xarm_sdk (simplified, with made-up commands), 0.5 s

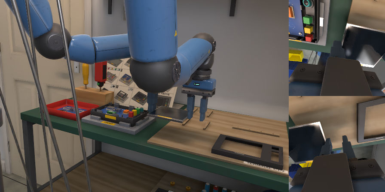R 480 -228 96, 1 -1 -100, 0 -100 1, 29. L 479 -70 95, 0 0 -100, 0 -100 0, 0. Base. Camera -306 -431 357, 87 43 -25, 46 -89 4
right.set_servo_cartesian([480.2, -228.0, 95.8, 179.4, -0.3, -0.2])
right.set_gripper_position(264)
left.set_servo_cartesian([479.3, -70.4, 94.9, -179.8, -0.1, 0.2])
left.set_gripper_position(0)
base.move(0.0, 0.0, 0.0)

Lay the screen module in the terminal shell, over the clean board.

right.set_servo_cartesian([495.0, -124.5, 103.9, 179.8, -0.2, -0.1])
right.set_gripper_position(271)
left.set_servo_cartesian([494.7, 29.2, 102.9, -180.1, 0.1, 0.2])
base.move(-0.1, 0.0, 0.0)
